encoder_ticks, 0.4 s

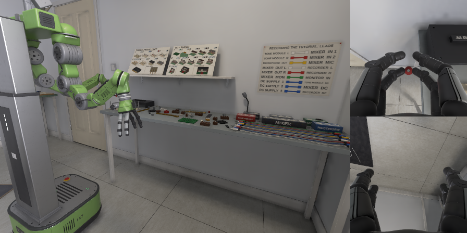R joints 92 -8 53 77 124 143 19, 64 -649 841, -1 -20 -98, 98 21 -5, 126, tips 18 -74 147, 18 74 147, -18 74 147, -18 -74 147. L joints -7 17 32 66 153 78 -106, 760 130 908, 76 -1 -65, -2 -100 0, 13, tips 18 14 147, 18 -14 146, -18 -14 147, -18 15 147. Torso joints 629. Base. Camera -546 -1176 1107, 88 41 -24, 43 -90 2
3099,1959,2653,2922,3460,3673,2267,126,18,-74,147,18,74,147,-18,74,147,-18,-74,147,1965,2244,2417,2798,3786,2940,840,13,18,14,147,18,-14,146,-18,-14,147,-18,15,147,629,0,0,2048

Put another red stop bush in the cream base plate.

3099,1959,2652,2922,3460,3673,2267,126,18,-74,147,18,74,147,-18,74,147,-18,-74,147,1951,2224,2432,2810,3783,2974,821,13,18,15,146,18,-14,147,-18,-10,145,-18,9,145,629,0,0,2048
